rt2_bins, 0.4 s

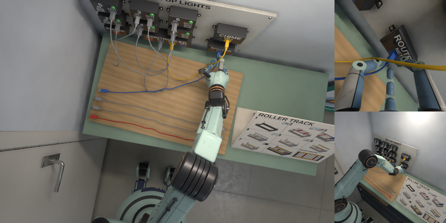R 682 -162 984, 88 0 -48, 22 -88 42, 22, tips 0 -20 146, 16 9 146, -17 10 146. Base. Camera 347 27 2015, 8 -1 -100, 17 -98 2

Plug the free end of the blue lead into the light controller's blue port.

0 87 129 141 128 128 134 208 128 129 129 128 128 128 128 128 128 128 128 128
